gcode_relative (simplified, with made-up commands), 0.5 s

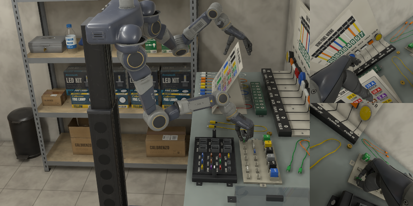R 537 -30 23, 0 0 -100, 100 -6 0, 0, tips 15 36 124, 16 56 126, 7 44 74, -10 41 66, -22 39 59. L 510 302 322, 0 0 -100, -100 0 0, 96, tips 15 12 123, 21 -106 124, 4 -106 125, -13 -107 122, -28 -104 102. Base. Camera 406 -1758 1035, -14 89 -43, 99 13 -5

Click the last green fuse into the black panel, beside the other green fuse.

T1 M100 (thumb) 2.3 18.0 -7.5
T1 M100 (index) 3.8 -18.3 -8.3
T1 M100 (middle) 0.1 0.4 -2.4
T1 M100 (ring) 0.0 0.0 -2.6
T1 M100 (little) 0.8 1.1 -2.0
